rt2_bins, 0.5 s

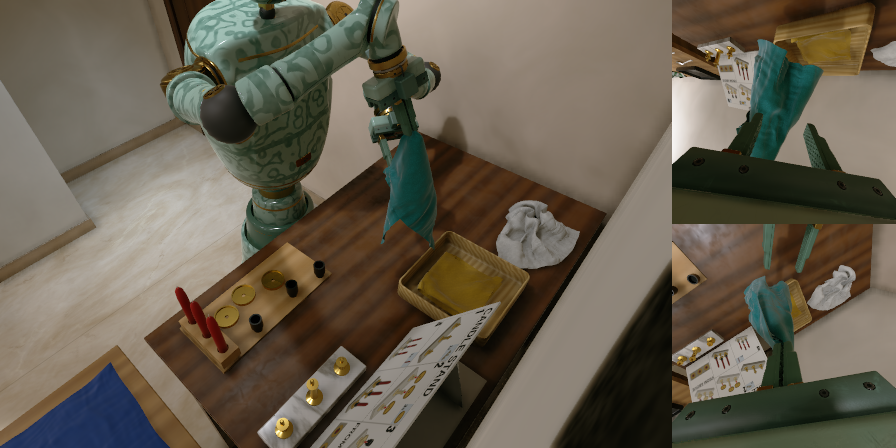R 517 -37 432, 33 16 -93, 23 94 24, 2. L 461 48 272, 76 -50 -42, 55 83 0, 58. Base. Camera 897 -651 897, -48 50 -72, 74 67 -2

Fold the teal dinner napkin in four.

0 128 128 128 128 128 128 248 128 128 128 128 128 128 121 128 128 128
